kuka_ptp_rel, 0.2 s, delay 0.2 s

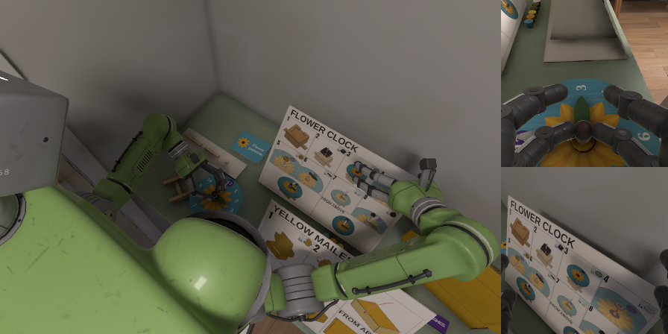R joints 58 -8 62 84 119 -145 102, 460 -418 361, 74 35 -57, 43 -90 0, 126, tips 18 -74 147, 18 74 147, -18 74 147, -18 -74 147. L joints 0 -33 70 51 108 -137 39, 351 -1 110, -30 -79 -53, -94 35 0, 30, tips 18 23 146, 18 -22 146, -18 -15 144, -18 14 143. Torso joints 752. Base. Camera 39 -274 991, 43 21 -88, 40 -92 -2

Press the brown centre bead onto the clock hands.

L: GRIP(32.3)
L: SET_middle({middle_x 0.0, middle_y -3.2, middle_z 1.5})
L: SET_ring({ring_x 0.0, ring_y 3.5, ring_z 1.6})
